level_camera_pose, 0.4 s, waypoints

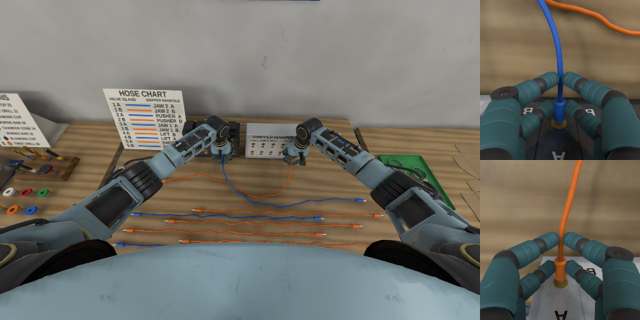R 245 656 385, 0 100 2, -100 0 1, 2, tips 19 -8 129, 19 11 129, -19 12 130, -19 -12 130. L -82 658 395, 0 100 0, -100 0 0, 2, tips 19 10 130, 19 -9 130, -19 -13 131, -19 12 131. Base. Head 0 60. Camera 1574, 0 86 51, 100 0 0
R561664346500600502400500501002t500500500i500500500m500500500r500500500 L480664349500600500400500500002t500500500i500500500m500500500r500500500 B500500500 E500500

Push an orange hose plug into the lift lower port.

R561664351500600502400500501000t500520489i500470481m500467480r500532480 L480664353500600500400500501001t500486493i500521489m500524488r500476488 E502499
